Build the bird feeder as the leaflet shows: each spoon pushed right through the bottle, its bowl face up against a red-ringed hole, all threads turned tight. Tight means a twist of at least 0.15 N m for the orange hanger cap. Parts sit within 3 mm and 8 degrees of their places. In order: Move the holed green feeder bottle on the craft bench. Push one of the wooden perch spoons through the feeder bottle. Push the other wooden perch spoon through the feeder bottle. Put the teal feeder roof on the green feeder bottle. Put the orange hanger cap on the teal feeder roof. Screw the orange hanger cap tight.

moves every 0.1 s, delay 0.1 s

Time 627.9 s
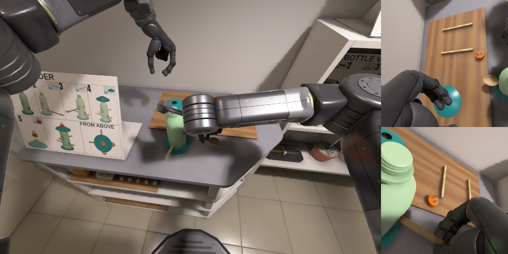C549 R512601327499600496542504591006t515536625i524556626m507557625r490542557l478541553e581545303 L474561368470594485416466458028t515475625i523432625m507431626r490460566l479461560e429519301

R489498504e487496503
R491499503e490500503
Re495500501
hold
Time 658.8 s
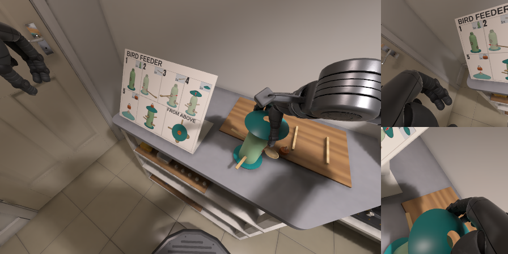C549 R554578322501600504503496600096t515482620i521609622m504611623r488606621l472603603e627536265 L421540317500600500523500403028t515475625i523432625m507431626r490460566l479461560e370526249

R501507500502500505500
R501508500
R500506500
R500502500500500501500
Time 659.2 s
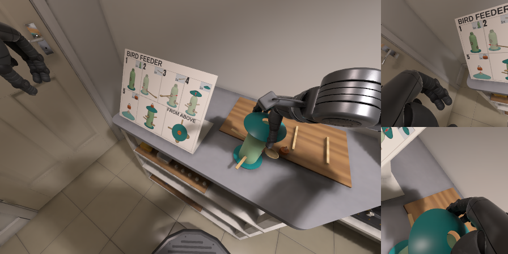C549 R554581322496600505503495600096t515482620i521609622m504611623r488606621l472603603e628538264 L421540317500600500523500403028t515475625i523432625m507431626r490460566l479461560e370526249

hold
hold
hold
R501500499500500499500
R501502499
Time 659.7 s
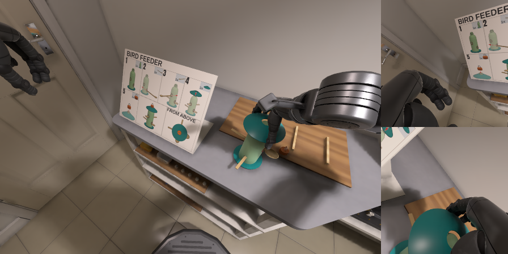C549 R554582323495600505503495600096t515482620i521609622m504611623r488606621l472603603e628539263 L421540317500600500523500403028t515475625i523432625m507431626r490460566l479461560e370526249

R500503499
R500504499t500504501i499496501m500497501
R500505499
R500506499e500499500
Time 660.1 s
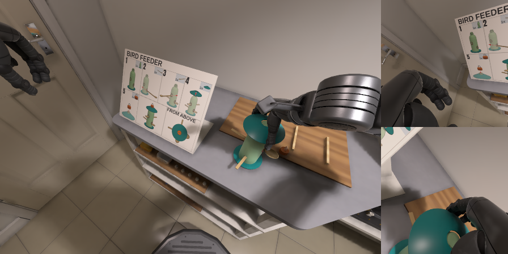C549 R554583322496600505503495600096t515482620i521609622m504611623r488606621l472603603e628539264 L421540317500600500523500403028t515475625i523432625m507431626r490460566l479461560e370526249

R500506499
R500505499
hold
hold
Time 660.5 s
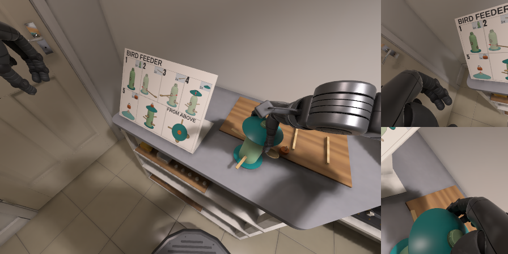C549 R554585322496600505503495600096t516482620i521609622m504611623r488606621l472603603e628539263 L421539316500600500523500403028t515475625i523432625m507431626r490460566l479461560e370525249

hold
hold
hold
R501500499t498504501
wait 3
R501500500t499502500i500498501m500498500r500498501
Rt501500500i500500501m500500501r500499500
Rt500499499i500501499m500501499r500501500l500501499
Rt500498499i500501499m500502499r500502500l500502499
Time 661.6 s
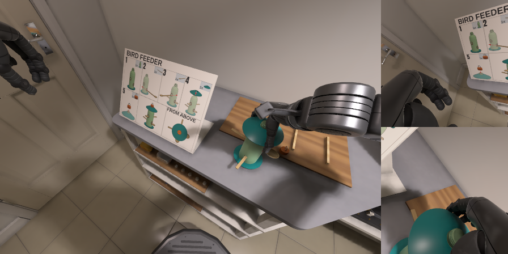C549 R554586322496600505503495600096t516482619i521610622m504611623r488606621l472603603e629539263 L421539316500600500523500403028t515475625i523432625m507431626r490460566l479461560e370525249

Rt499498499i500504497m500503498r500503500l500503498
Rt499498499m500503498r500503499l500503498
R500500499t500495497i500508493m500507495r500508495l501505496
Ri500509493m500505496r500506495l500511492
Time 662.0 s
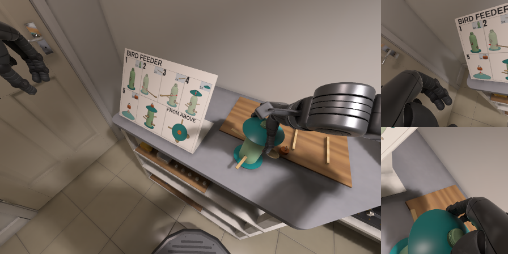C549 R554586322496600505503495600096t516479618i521611622m504614622r487609621l472604602e629539263 L421540316500600500523500403028t515475625i523432625m507431626r490460566l479461560e370525249

Rt499498498r500507495
Rt499500500i500502499r500505497
R500495500i500499501l499504497
R500489500
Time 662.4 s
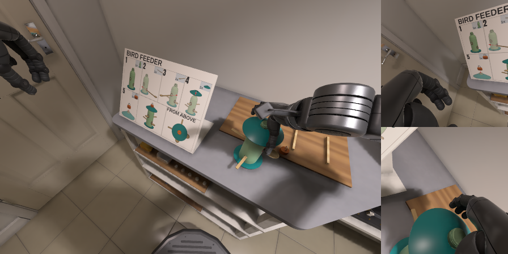C549 R554586322496600505503495600096t515475615i521620615m504619618r487617615l472614595e628539263 L421539316500600500523500403028t515475625i523432625m507431626r490460566l479461560e370525249

R500481499
R501474499
R501467500
R501464500
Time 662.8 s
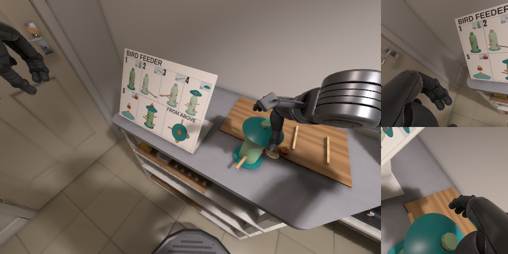C549 R554579322496600505503495600096t515475616i521618617m504619618r487619614l472615594e628537263 L421539316500600500523500403028t515475625i523432625m507431626r490460566l479461560e370525249

R500465499e495484500
R500470499e495485500
R500480499
R500491500
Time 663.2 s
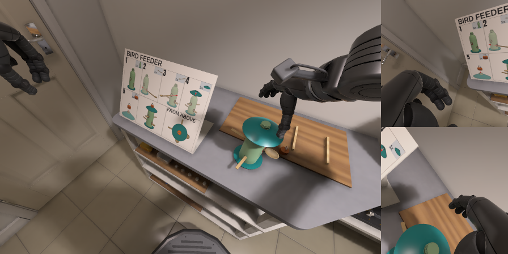C549 R554566322496600505503495600096t515475616i521618617m504619618r487619614l472615594e627531263 L421540317500600500523500403028t515475625i523432625m507431626r490460566l479461560e370525249

hold
hold
hold
B497498501
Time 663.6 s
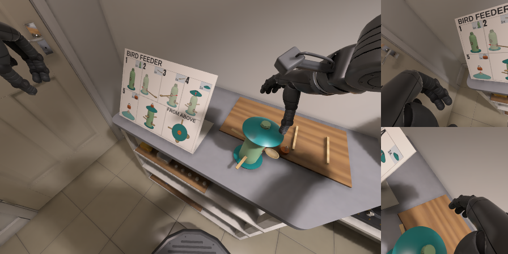C549 R554564322496600505503495600096t515475616i521618617m504619618r487619614l472615594e627530263 L421540316500600500523500403028t515475625i523432625m507431626r490460566l479461560e370525249

B489491503
B478480507
R504498495500500500500 B467470510
B459463513
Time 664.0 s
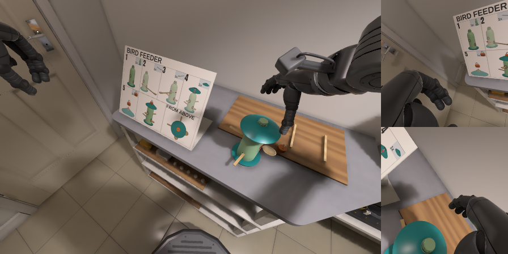C549 R555564321496600505503496600096t515475616i521618617m504619618r487619614l472615594e627530262 L422540316500600499523499403028t515475625i523432625m507431626r490460566l479461560e370525250

B455460514
B456461514
B460464512
B466470510
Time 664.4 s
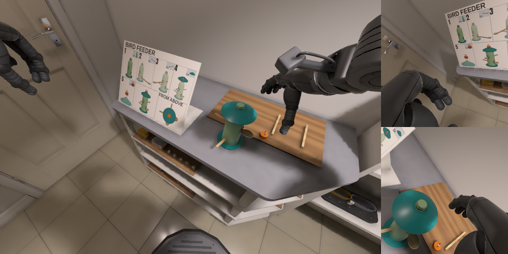C549 R554564322496600505503495600096t515475616i521618617m504619618r487619614l472615594e626530264 L421539317500600500523500403028t515475625i523432625m507431626r490460566l479461560e370526250

B477479507
B488489504
hold
hold
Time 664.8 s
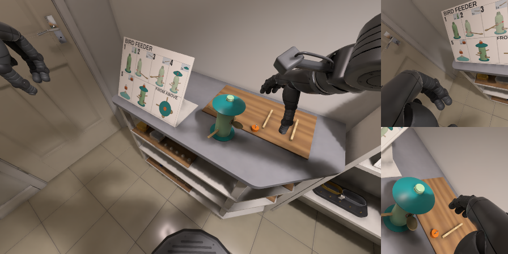C548 R554564323496600505503495600096t515475616i521618617m504619618r487619614l472615594e625530265 L421539317499600501523501403028t515475625i523432625m507431626r490460566l479461560e369526251

hold
hold
hold
hold
